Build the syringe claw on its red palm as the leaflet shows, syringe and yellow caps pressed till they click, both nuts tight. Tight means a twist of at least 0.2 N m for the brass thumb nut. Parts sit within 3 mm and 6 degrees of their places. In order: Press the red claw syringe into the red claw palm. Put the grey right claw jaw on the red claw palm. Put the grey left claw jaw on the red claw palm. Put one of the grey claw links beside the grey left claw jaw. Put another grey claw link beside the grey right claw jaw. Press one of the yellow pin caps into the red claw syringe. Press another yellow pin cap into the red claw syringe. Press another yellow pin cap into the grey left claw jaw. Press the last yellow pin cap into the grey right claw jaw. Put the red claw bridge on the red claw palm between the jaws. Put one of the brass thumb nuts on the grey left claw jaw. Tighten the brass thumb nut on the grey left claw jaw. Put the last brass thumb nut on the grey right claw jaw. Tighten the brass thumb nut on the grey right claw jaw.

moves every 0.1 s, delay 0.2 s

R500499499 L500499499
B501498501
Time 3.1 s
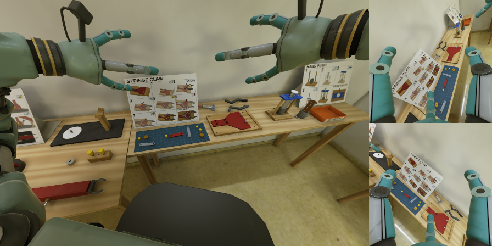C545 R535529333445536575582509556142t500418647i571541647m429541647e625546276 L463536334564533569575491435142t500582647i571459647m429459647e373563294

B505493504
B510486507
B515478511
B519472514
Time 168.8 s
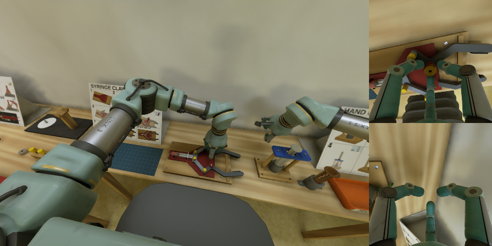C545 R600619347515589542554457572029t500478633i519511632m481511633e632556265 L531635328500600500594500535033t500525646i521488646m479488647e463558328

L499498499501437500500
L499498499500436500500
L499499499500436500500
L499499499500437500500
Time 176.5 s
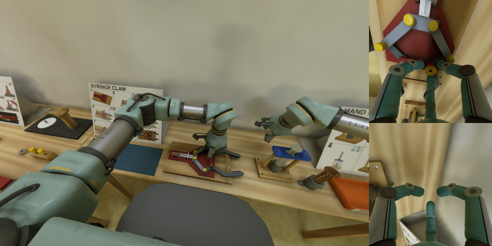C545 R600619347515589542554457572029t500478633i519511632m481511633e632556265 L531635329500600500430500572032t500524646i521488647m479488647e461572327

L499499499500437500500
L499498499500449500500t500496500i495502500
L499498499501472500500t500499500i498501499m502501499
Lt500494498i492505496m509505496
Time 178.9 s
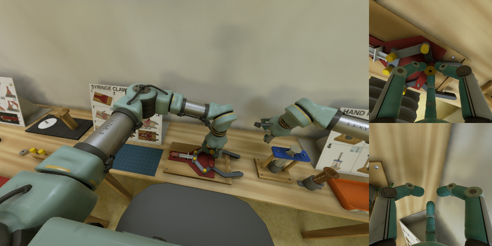C545 R600621347515589542554457572029t500478633i519511632m481511633e632557265 L531636328499600500579500561018t500518645i515491646m485493646e463560328

L499498500500563500500
L499498500500563500500
L499498500500563500500
L499498500500564500500t500486493i481514487m522507487
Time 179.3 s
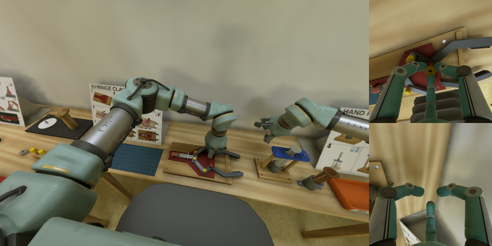C545 R600620347515589542554457572029t500478633i519511632m481511633e632557265 L531636328499600500599501483019t500518645i515491646m485492646e464554327

L499498499499564500500e502496499
L499498499499563500500
L499498499500563500500
L500498499500563499500
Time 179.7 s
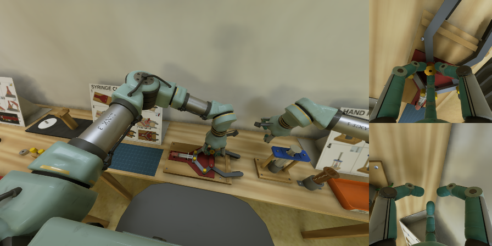C545 R600620347515589542554457572029t500478633i519511632m481511633e632557265 L531636328499600500554500416019t500518645i515491646m485492646e465551327

L500498499500564500500
L500498499500564500500t500489495i485511491m517506491
L500498499500563500500t500496498i495504497m506502497
L499498499500559500500t500501500i501500500m499500500
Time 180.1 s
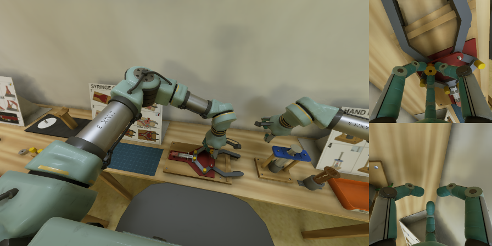C545 R600620347515589542554457572029t500478633i519511632m481511633e632556265 L531635328500600500474500404019t500518645i515491646m485492646e467548326

L499498499500540500500t500502500i502499500m499499500
L499498499500519500500t500503500i503498500m498498500
hold
hold
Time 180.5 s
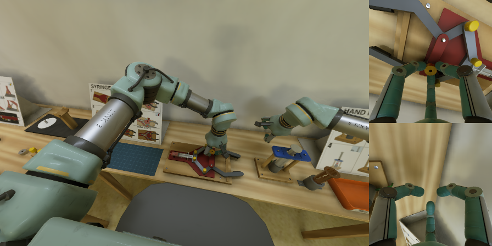C545 R600620347515589542554457572029t500478633i519511632m481511633e632557265 L531635329500600500420500439023t500521646i517490646m483492646e467546326

Lt500499500
L498499499500487500500t500500501i502499500m498498500
L498499499500465500500t500501500m497498500
L499499499500447500500t500502500
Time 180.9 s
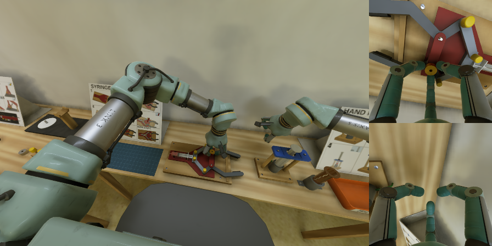C545 R600620347515589542554457572029t500478633i519511632m481511633e631557265 L531635329500600500420500440027t500522646i519489646m482490646e467546326

L499499499500439500500t500502500
L499498499500437500500i501500501
L498498499500436500500m499499501
L499499499500436499500
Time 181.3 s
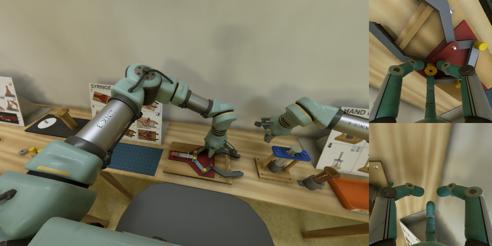C545 R600620347515589542554457572029t500478633i519511632m481511633e631557265 L531635329500600500475500403031t500524646i520488646m480488646e466548326

L499499498501437499500e496513502
L499499499501437500500
L499498499500437500500
L499499499500437500500
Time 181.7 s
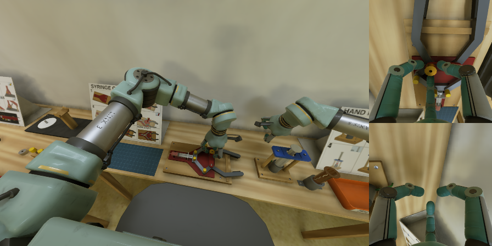C545 R600619347515589542554457572029t500478633i519511632m481511633e632556265 L531635328500600500555500416033t500524646i521488647m479488647e465551327

L498499499500437500500
L499499499500437500500
L499499499500437500500
L499499499501437500500i500499500
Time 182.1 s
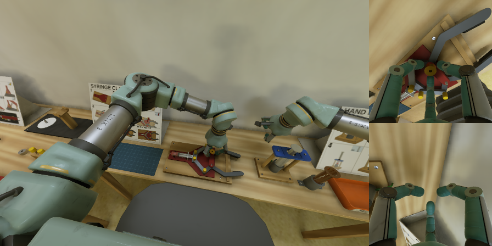C545 R600619347515589542554457572029t500478633i519511632m481511633e631556265 L531635329500600500599500484033t500524646i521488647m479486647e463555327

L499499499501436500500
L499499499501436500500
L499499499500437500500
L499499499500437499500e496518500
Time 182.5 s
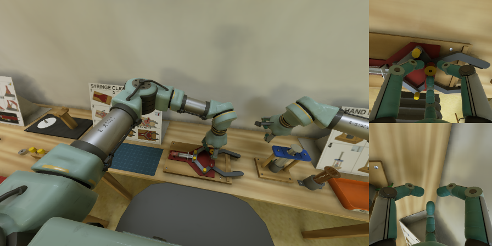C545 R600619347515589542554457572029t500478633i519511632m481511633e632556265 L531635329500600500578500563032t500524646i521488647m479487647e463559328

L499499499500437499500
L498499499500437500500
L499498499500437500500
L499498499500437500500
